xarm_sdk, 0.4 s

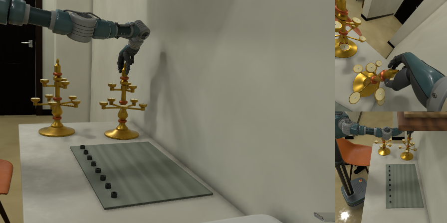R 699 -265 318, 0 1 -100, 40 92 1, 36, tips 15 21 124, 24 72 125, 6 73 125, -10 40 66, -21 39 59. Base. Camera -602 -1403 495, 81 55 -20, 57 -82 7
arm.set_servo_cartesian([699.0, -265.3, 318.2, 179.3, -0.2, 156.5])
arm.set_gripper_position(320)
arm.move_thumb(14.8, 21.2, 124.0)
arm.move_index(24.0, 71.8, 125.1)
arm.move_middle(6.2, 72.8, 125.1)
arm.move_ring(-9.5, 40.1, 66.4)
arm.move_little(-20.9, 38.9, 59.4)
base.move(0.0, 0.0, 0.0)

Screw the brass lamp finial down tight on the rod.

arm.set_servo_cartesian([699.3, -266.0, 318.6, 179.3, 0.1, 155.6])
arm.set_gripper_position(274)
arm.move_thumb(14.8, 25.2, 124.0)
arm.move_index(24.0, 67.8, 125.1)
arm.move_middle(6.2, 68.8, 125.1)
arm.move_ring(-9.6, 40.2, 66.4)
arm.move_little(-20.7, 38.8, 59.5)
base.move(0.0, 0.1, 0.0)
